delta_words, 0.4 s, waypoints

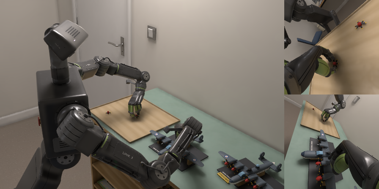R 178 879 1247, -2 99 16, -14 -17 98, 0, tips 21 44 80, 18 47 124, 6 44 74, -10 40 66, -22 38 59. L -26 945 1623, 17 98 -12, 56 0 83, 25, tips 15 -27 124, 24 -67 125, 6 -67 125, -10 -40 66, -22 -39 59. Base. Camera 969, 0 45 89, 100 -1 0

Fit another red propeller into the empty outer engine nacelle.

R right 0 tipaway 0t500500500i500501501m500500501r500500500l500500500 L down 2 tipaway 0 open 1t500500500i500499500m501499500r500500500l500500500 B500500500
